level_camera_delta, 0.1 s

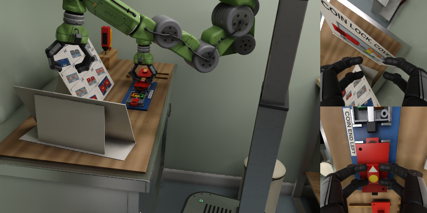R -47 576 1565, 2 100 0, -99 2 13, 21, tips 18 -20 130, 18 18 129, -18 18 130, -18 -19 130. L -265 356 1026, -13 99 -5, -91 -14 -38, 45, tips 18 31 131, 18 -30 131, -18 -30 131, -18 29 130. Base. Camera 621, 3 41 91, 100 -6 0

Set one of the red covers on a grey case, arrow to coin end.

R500503501500500500485t500504498i500493497m500492496r500509496 L500500500500500500499t500499500i500500500m500501499r500500500 B500500500
